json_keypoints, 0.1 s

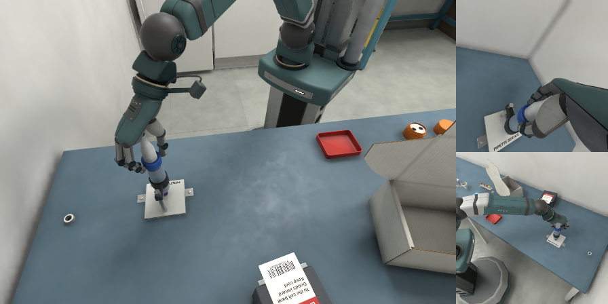R 738 62 163, -2 9 -100, 100 -6 -3, 39, tips 15 20 125, 21 73 125, 4 74 125. Base. Camera 865 391 576, -47 -41 -78, -66 75 0
{"arm": {"points": [740.8, 51.1, 282.4, 708.8, 64.3, 163.8, 767.5, 60.5, 162.2], "thumb": [15.3, 19.8, 124.7], "index": [21.2, 73.4, 125.1], "middle": [3.9, 73.8, 124.9]}, "base": [0.0, 0.0, 0.000]}

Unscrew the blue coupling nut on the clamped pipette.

{"arm": {"points": [740.7, 54.4, 282.9, 711.4, 64.0, 163.9, 764.9, 62.3, 162.6], "thumb": [15.7, 23.7, 123.2], "index": [21.2, 69.8, 125.0], "middle": [3.9, 71.4, 125.4]}}
